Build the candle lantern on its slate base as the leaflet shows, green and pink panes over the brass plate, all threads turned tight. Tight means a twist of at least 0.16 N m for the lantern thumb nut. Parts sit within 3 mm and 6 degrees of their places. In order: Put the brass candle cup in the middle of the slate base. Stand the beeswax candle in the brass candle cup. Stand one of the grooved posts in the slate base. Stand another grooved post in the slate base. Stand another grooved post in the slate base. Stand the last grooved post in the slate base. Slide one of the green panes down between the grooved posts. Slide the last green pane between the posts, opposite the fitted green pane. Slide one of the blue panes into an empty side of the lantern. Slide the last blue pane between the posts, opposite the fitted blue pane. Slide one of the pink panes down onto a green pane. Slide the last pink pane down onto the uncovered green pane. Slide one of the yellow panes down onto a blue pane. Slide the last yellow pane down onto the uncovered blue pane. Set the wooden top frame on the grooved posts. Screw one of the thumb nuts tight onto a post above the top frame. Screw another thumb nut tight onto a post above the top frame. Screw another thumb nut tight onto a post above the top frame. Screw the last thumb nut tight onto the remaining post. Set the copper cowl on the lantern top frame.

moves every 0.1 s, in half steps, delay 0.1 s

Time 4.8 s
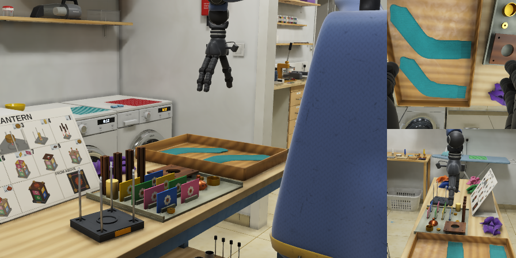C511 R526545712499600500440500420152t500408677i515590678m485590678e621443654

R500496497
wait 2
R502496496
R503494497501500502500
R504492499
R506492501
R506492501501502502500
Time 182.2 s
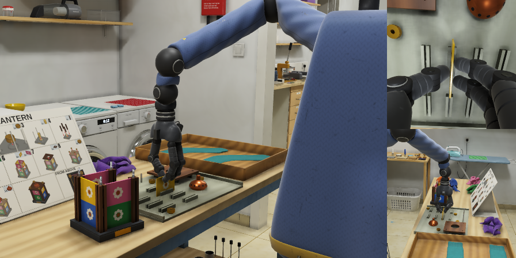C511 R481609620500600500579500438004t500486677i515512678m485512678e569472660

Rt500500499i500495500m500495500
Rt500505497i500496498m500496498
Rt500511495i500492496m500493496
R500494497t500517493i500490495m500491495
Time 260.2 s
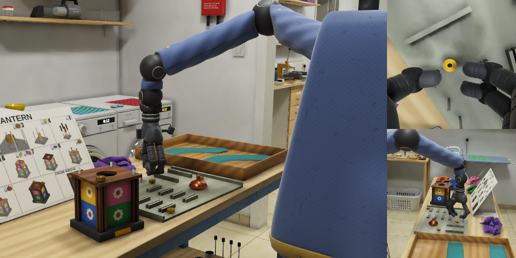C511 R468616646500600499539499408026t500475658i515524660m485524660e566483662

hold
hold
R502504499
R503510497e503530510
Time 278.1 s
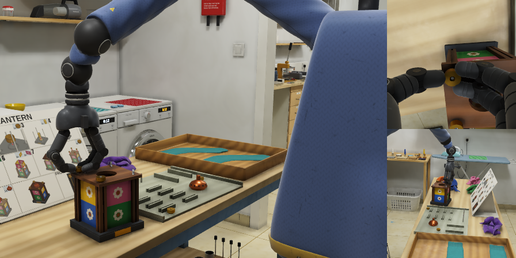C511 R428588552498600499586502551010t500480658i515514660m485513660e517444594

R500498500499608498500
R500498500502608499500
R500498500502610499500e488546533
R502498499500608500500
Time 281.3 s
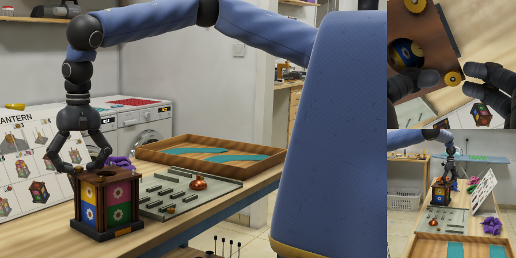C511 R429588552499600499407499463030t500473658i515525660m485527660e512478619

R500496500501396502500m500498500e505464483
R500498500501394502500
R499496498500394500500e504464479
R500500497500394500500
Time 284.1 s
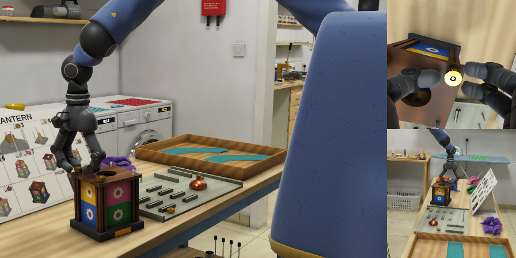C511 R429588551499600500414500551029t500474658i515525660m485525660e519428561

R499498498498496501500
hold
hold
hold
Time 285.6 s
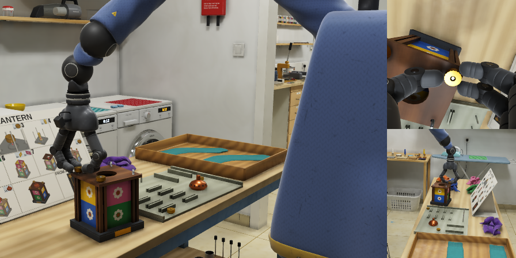C511 R429588552499600499412500548017t500479658i515518660m485518660e519429566

R500498497500504500500t500503500i500495500m500495500
R502498496500506500500t500499500m500495500e496514527
R500498497500518500500t500500499i500500499m500499500e494520543
R500500497500534500500t500503498i500498498m500498498e494528556
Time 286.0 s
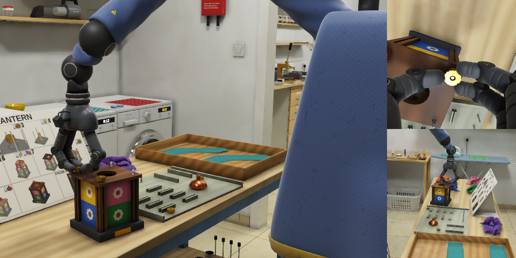C511 R428588552499600499414500552013t500479659i515515660m485514661e519430570

R502498496500554500500t500507497i500496498m500496497
R502498496502570499500t500508497i500496498m500495497e492542566
R499498496502588499500i500495498e489552578
R497498497500604500500t500507497i500494498m500494497
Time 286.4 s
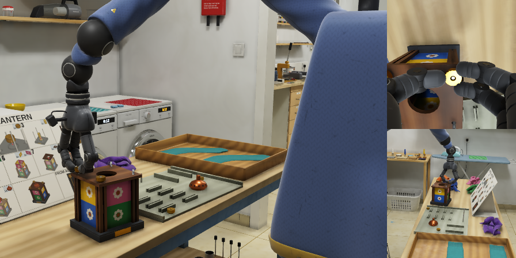C511 R429588551499600499443500582011t500481658i515515659m485514660e518436582

R499498498500610500500
R499498496502612499500i500495498
R499498496502610499500
R499498498500608500500
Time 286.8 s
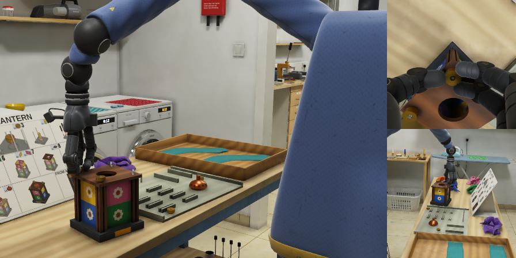C511 R428588551499600499519501598010t500481658i515515660m485514660e517445595

R499498498500606500500
R500498497500606500500e490542532
R500498497500606500500
R500498497499606498500
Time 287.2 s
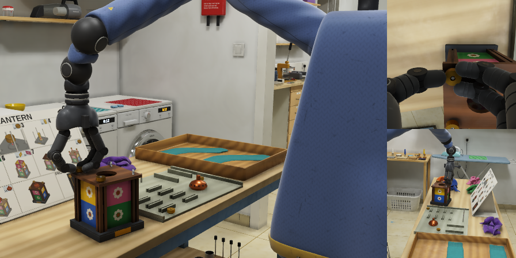C511 R428588552498600499582502558010t500481658i515514660m485514660e516454604

R502498499499606498500e490544526
R502498499500606500500
R502498499502602499500
R503498497502596499500e493524511
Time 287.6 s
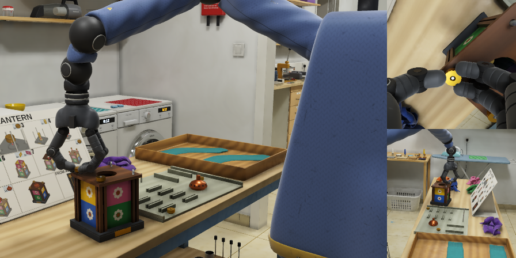C511 R428588552498600499599501485010t500481658i515514660m485514660e515462610

R503498497500592500500
R503496497500598500500e494528515
R503498497499602498500
R503498497499604498500
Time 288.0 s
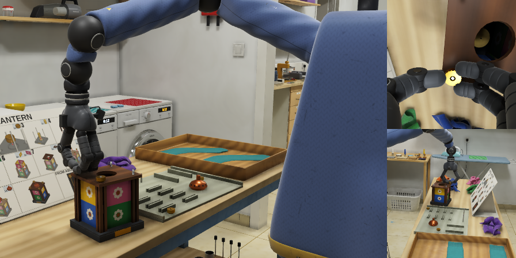C511 R428588552499600499566500425010t500481658i515514659m485514660e514467614

R503498497500602500500e493538516
R503498495500602500500
R503496495500602500500
R503498495500602500500e493536511
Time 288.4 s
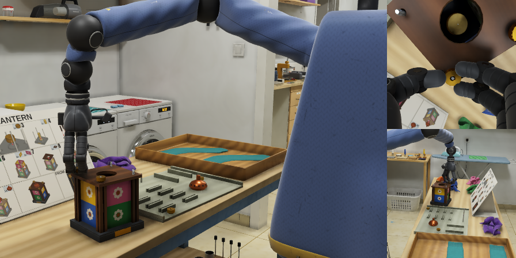C511 R428588552499600499507499400010t500481658i515514659m485514660e513475618

R503496495500602500500
R502496493500600500500
R503498495500600500500e493530508
R502498493500600500500
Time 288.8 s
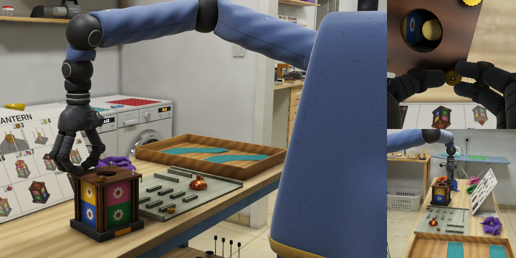C511 R429588552499600499431499427010t500481658i515514660m485514660e512482620

R502496493500596500500e497506500
R501496494500592500500e499492496
R501496494500592500500
R501498494500598500500e497522505
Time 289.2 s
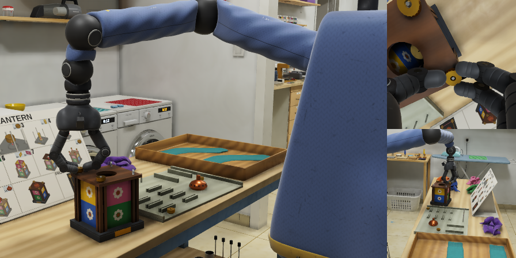C511 R429588552499600500401499488010t500482658i515514660m485515660e512483620

R501498494500578500500
R501496494500540500500
hold
hold
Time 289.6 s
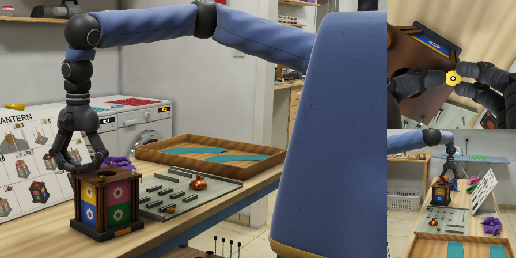C511 R429588552499600499405499532010t500482658i515514660m485515660e511486621

Rt500505498i500496498m500495498e500492497
R502496496500498500500t500502499i500499499m500498499e502480493
R502496496500496500500t500499500i500501500m500501500e504474492
Rt500498500i500502500m500502500e502482493
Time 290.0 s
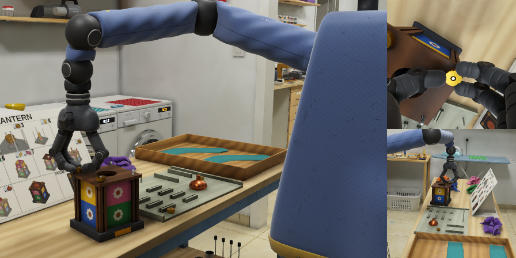C511 R429588552499600499405500531012t500481659i515515660m485515660e511484621

R500498497500492500500t500496500i500503500m500503500
R500498497500484500500t500495500i500504500m500504500e497512503
R500498497501468502500t500494500i500509500m500509499
R502498499501450502500t500496500i500507500m500507499
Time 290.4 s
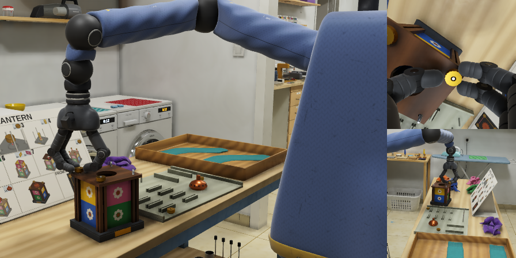C511 R429588552499600499403499523020t500477659i515519660m485519661e512482620

R502498499500428500500m500504500
R500498500500410500500i500501500e502478490
R499498498500400500500
R499498498501398502500
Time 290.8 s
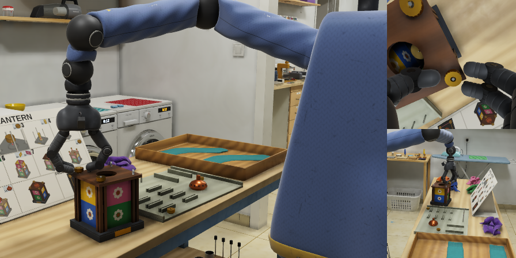C511 R429588552499600499405499468029t500473659i515525660m485525660e512479619

R500498497501396502500e503468485
R500496500501394502500
R499496498500396500500
R499498498500396500500e501468479
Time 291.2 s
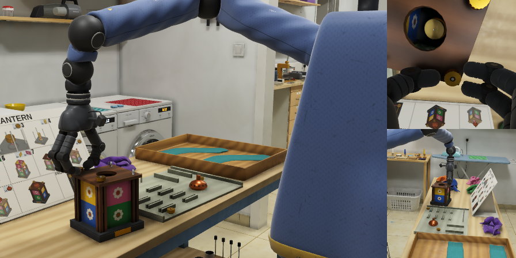C511 R429588552499600499453499412029t500473659i515525660m485525660e514472616

R499500498500396500500
R500496497501396502500
R500498497501396502500e503466475
R500496497501396502500
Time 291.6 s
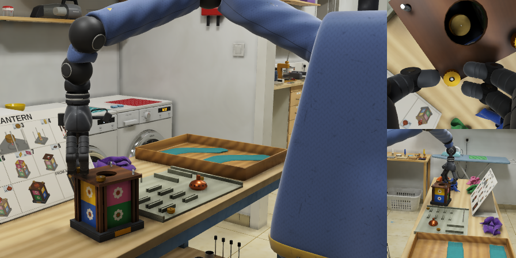C511 R428588552499600499526499404029t500473659i515525660m485525660e514465612

R500498497500396500500
R500498497500396500500e500464469
R499498496500396500500
R499496496501396502500
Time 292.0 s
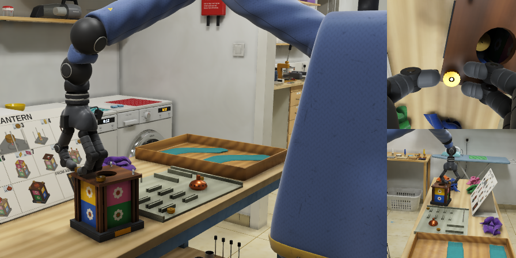C511 R428588552499600499585500448029t500473659i515525660m485525660e515457606

R501498494501394502500e504466463
R500496497501392502500
R500496497500390500500
R502496496500390500500e502464458
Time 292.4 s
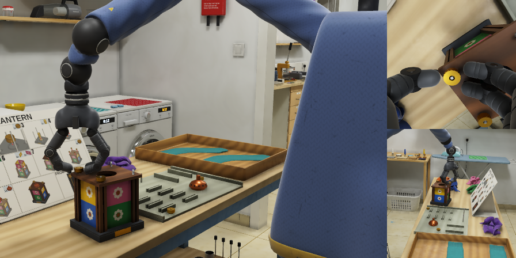C511 R428588552499600500597501522029t500473659i515525660m485525660e516448598

R502498496498392501500
R502498496500392500500
R503498497500390500500e503470449
R502496499501390502500
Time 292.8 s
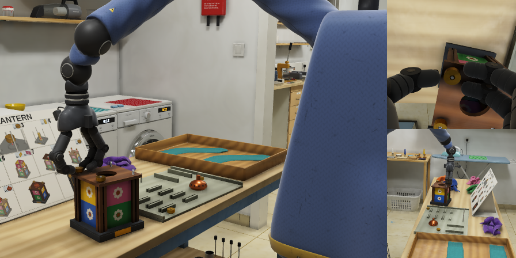C511 R428588551500600500553501585029t500473659i515525660m485525660e517440589

R503496497500388503500
R503498497498386501500e500474446
R502498499500386500500
R502498499500386500500
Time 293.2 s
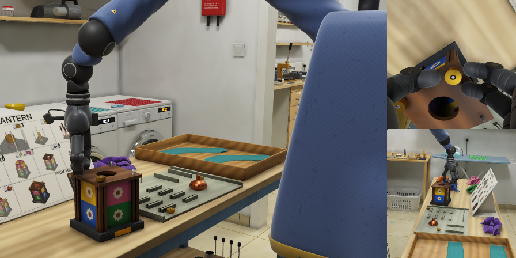C511 R429588551499600499474500597029t500473659i515525660m485525660e519433577

R502498499500386500500
R503496500500396500500
R503498500500436500500
hold
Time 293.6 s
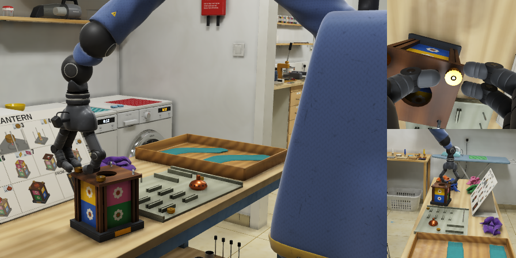C511 R429588552499600500414500552029t500473659i515525660m485525660e519428564

hold
hold
R500496497t500506500i500495500m500495500
R497496497e496510514
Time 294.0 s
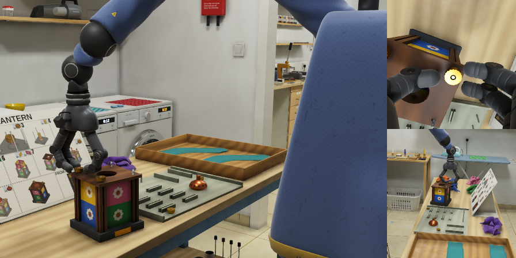C511 R429588552499600499413500549029t500474659i515525660m485525660e519428563

Ri500495500m500495500e494512525
R500500497500502500500t500503500i500495500m500495500e494514528
Ri500495500m500495500e496512527
R502498499501502502500t500498500i500495500m500495500e496512524
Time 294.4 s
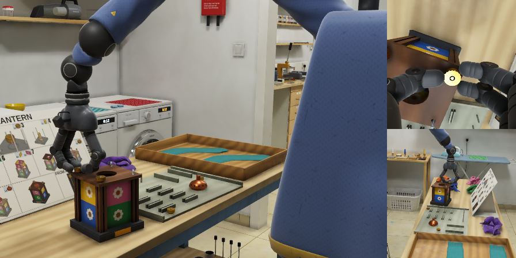C511 R428588552499600499413500549018t500479659i515519660m485519660e519429567

R500496497501504502500t500497500i500495500m500495500e496512524
R500498497500506500500i500500499m500494500e494516528
R500498497500518500500t500502499i500499499m500499499e493524542
R502498496500534500500t500505498i500497498m500498498e493530555
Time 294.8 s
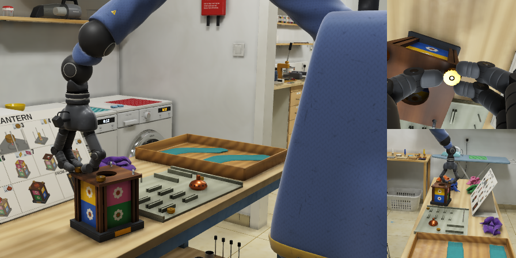C511 R428588552499600499415500553015t500477659i515515660m485514661e519431572

R502498496500554500500t500508497i500495498m500496497
R500498497500570500500t500507497i500494498m500494497
R499498496500588500500i500495497
R499498496500604500500t500507497i500494497m500494497
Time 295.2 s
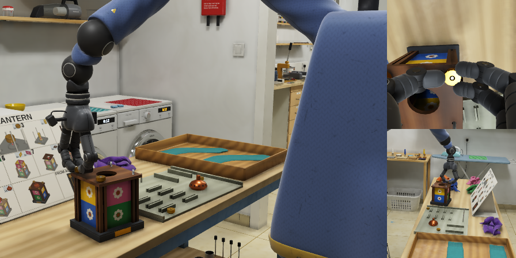C511 R428588552499600499444500583011t500480658i515514660m485513660e518436582

R499498496502610499500
R497498497500612497500
R497498497500612500500
R497498497500612500500
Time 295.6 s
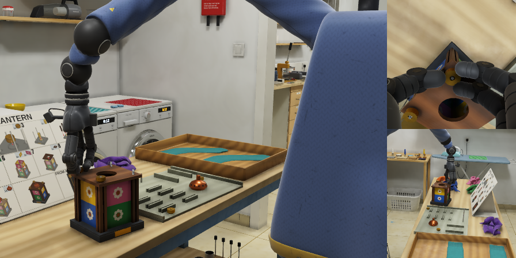C511 R428588552499600499521501598010t500481658i515514659m485513660e517443593

R497498497500610500500e490542536
R499498498500608500500
R499498498502606499500
R499498498500606497500
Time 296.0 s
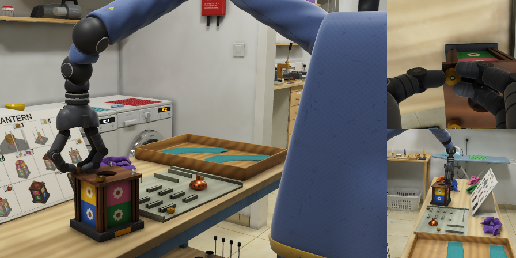C511 R428588552498600499584502554010t500481658i515514660m485513660e516451602

R499498498499606498500e490542529
R499498498500606500500
R500498497500600500500
R500498497500594500500
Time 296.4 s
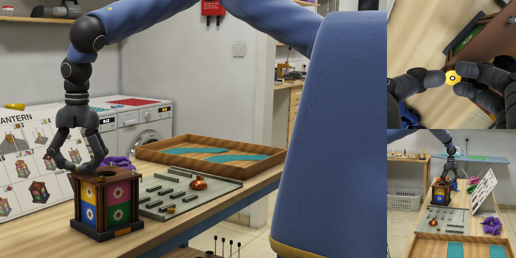C511 R428588552499600499598501481010t500481658i515514660m485513660e515460609

R502498499502592499500e493520508
R502498499500598497500
R502496496499602498500e493530513
R502498499500604500500
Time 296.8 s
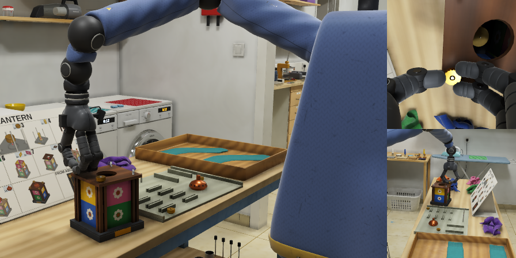C511 R428588552499600499563500423010t500481658i515514660m485513660e514465612

R503498497500602500500
R503498497500602500500e493538516
R502498496499602498500
R502496496499602498500
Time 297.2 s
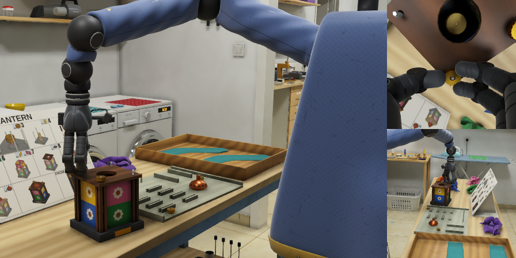C511 R428588552499600499495499400010t500481658i515514660m485513660e513473617

R502498496500602500500e493536513
R503496495500600500500
R503496495500602500500
R503498495500600500500e493532508
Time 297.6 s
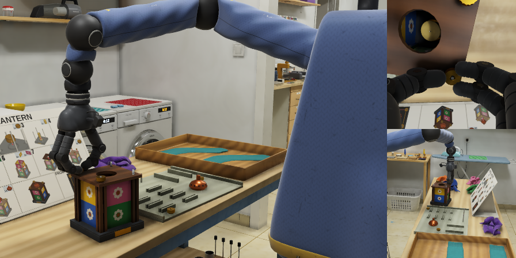C511 R428588552499600499436499423010t500481658i515514660m485513660e512480620

R503496495500594500500
R502496493500590500500e496514501
R502496493499590498500i500493496m500494497e499494496
R502496493500590500500e499494496
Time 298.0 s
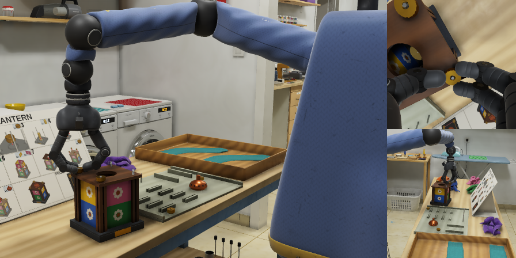C511 R429588552499600499400499490010t500481658i515514660m485513660e512485621

R501496494500574500500
R502498496500542500500
hold
hold
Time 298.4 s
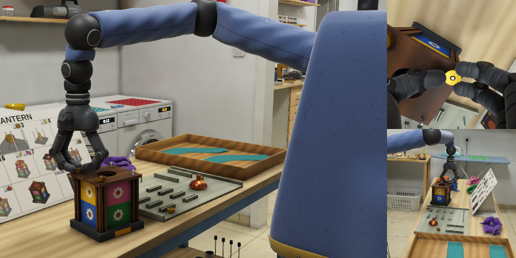C511 R429588552499600499406500533010t500481658i515514660m485513660e511485621

Rt500505498i500494497m500495498e502488496
Rt500502499i500497499m500498499e502480493
R502496496500496500500t500499500i500501500m500501500e504476492
R502498496500494500500t500498500i500502500m500502500e502482493
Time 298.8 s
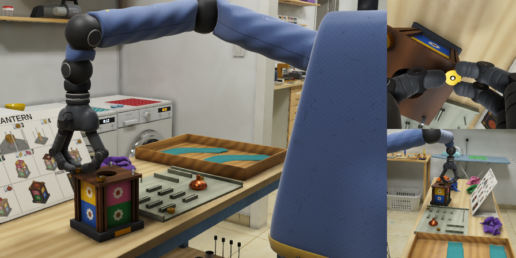C511 R429588552499600499406500533011t500481658i515514660m485514661e512483620

R502498496500490500500t500497500i500503500m500503500e500496497
R500498497501484502500t500496500i500503500m500503500e498510504
R500498497501468502500t500493500i500509499m500510499
R500498497500450500500t500496500m500510499
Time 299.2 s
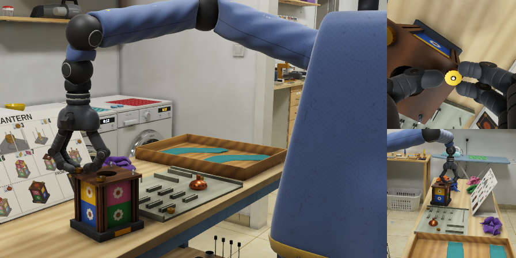C511 R429588552499600500403499524019t500477658i515518660m485518661e512481620

R500498497500426500500i500506500m500507500
R502498499500406500500i500502500m500502500e504474489
R500496500501398502500m500499500
R499496498501396502500e503468485
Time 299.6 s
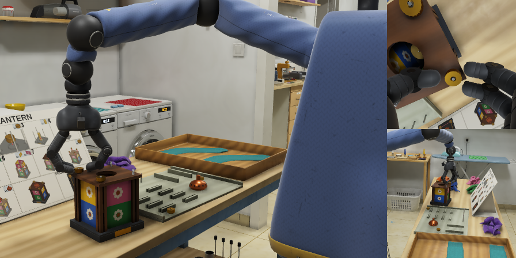C511 R429588552499600499403499477029t500474658i515525660m485526660e513477619

R499498498500396500500
R500498500502396499500e502468480
R499498498500396500500
R499496496500396500500e504466479
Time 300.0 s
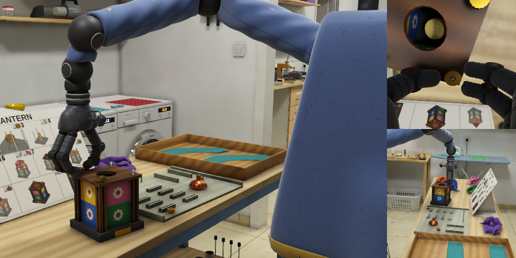C511 R429588552499600500453499412029t500474658i515525660m485525660e514470615

R499498498500396500500
R500498497501396502500e503464475
R500498497501396502500
R500496497500396500500e505462471
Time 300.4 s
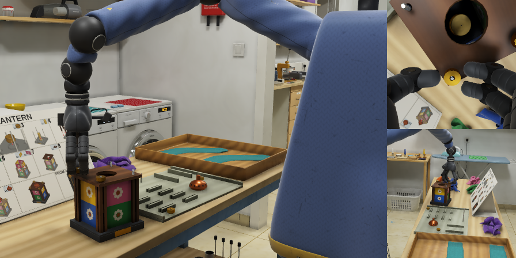C511 R428588552499600500526500403029t500474658i515525660m485525660e515462610

R499498498500396500500
R500498497500394500500
R499498496501392502500e502464465
R499496496501392502500
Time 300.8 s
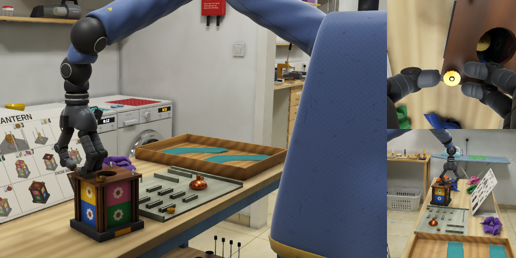C511 R428588552499600499586500448029t500474658i515525660m485525660e516454604

R502496496500392500500e504462461
R502498496500390500500
R500498497500390500500
R500498497500392500500e503466456
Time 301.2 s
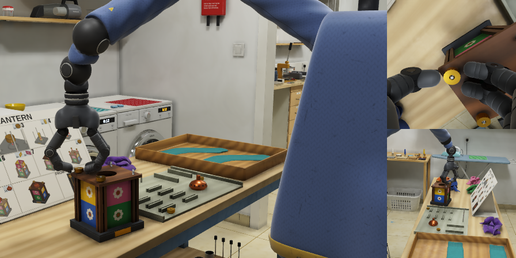C511 R428588552499600500597501525029t500474658i515525660m485525660e517446595

R502496496498392501500
R502496496498390501500
R503498497500390500500e503472449
R502498499501392502500
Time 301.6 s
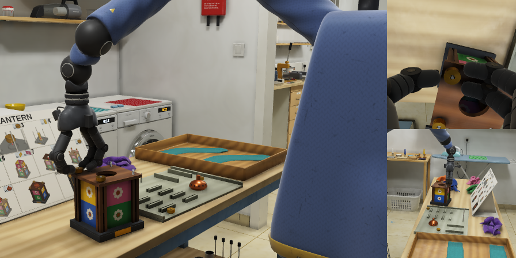C511 R428588551499600499551501586029t500474658i515525660m485525660e518438586

R503498497501390502500
R503496497498386501500e500476443
R503496497500386500500
R502498499500388500500
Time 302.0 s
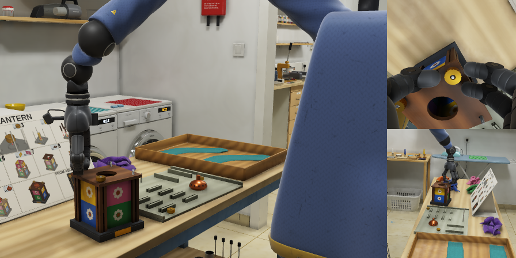C511 R429588551499600499472500596029t500474658i515525660m485525660e519432573

R502498499500394500500
R503498500500404500500
R503496500500440500500e497498484
R502498499
